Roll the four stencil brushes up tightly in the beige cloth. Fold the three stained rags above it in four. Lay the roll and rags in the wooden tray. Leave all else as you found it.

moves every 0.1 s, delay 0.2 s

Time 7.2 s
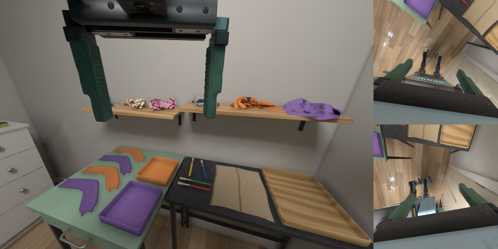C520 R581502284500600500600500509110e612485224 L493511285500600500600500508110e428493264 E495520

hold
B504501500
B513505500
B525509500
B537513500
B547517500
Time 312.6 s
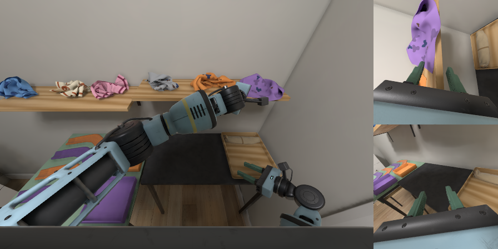C542 R561629321434535567572500570049e560630219 L566570372557537573477593471055e464564303 E500542

hold
hold
hold
hold
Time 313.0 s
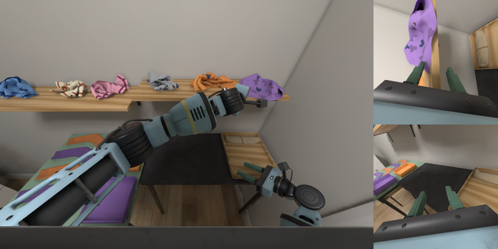C542 R561629321434535567572500570049e560630219 L566572372557537573477593471055e464565303 E500542

L500501500
hold
L500502500
hold
L500502500
hold
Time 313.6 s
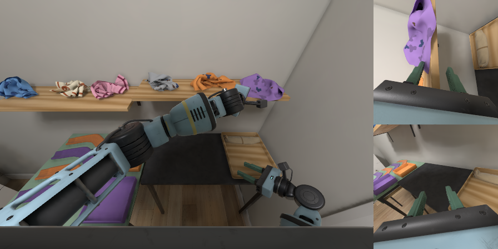C542 R561629321434535567572500570049e560630219 L566572372557537573477593471055e464565303 E500542

L500502500
hold
L500502500
hold
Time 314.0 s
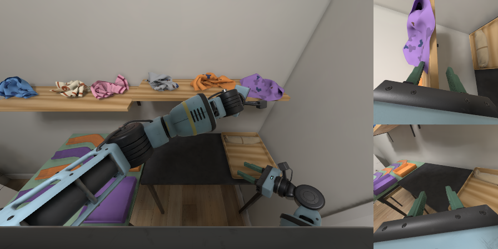C542 R561629321434535567572500570049e560630219 L566573372557537573477593471055e464565303 E500542

hold
L499502499499501500500
L498502497
L498502495
L497501493
L497501492
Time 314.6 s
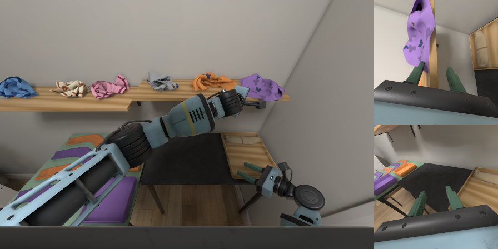C542 R561629321434535567572500570049e560630219 L566573371558537573477593471055e463566303 E500542

L496502491
L495501490
L495501490
L496502490
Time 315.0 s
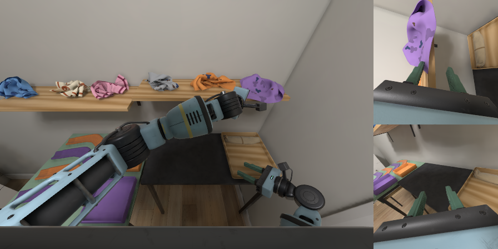C542 R561629321434535567572500570049e560630219 L564573367558537573477593471055e459568304 E500542

L496501491
L496501492
L497502493
L498502495
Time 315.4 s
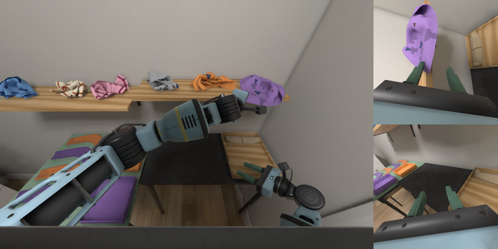C542 R561629321434535567572500570049e560630219 L562572364558537573477593471055e457569304 E500542

L498501496
hold
L500499499
hold
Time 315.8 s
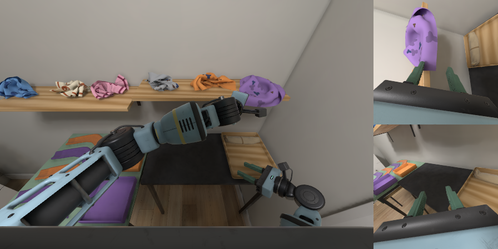C542 R561629321434535567572500570049e560630219 L561573361558537573477593470055e456570304 E500542

hold
hold
hold
hold
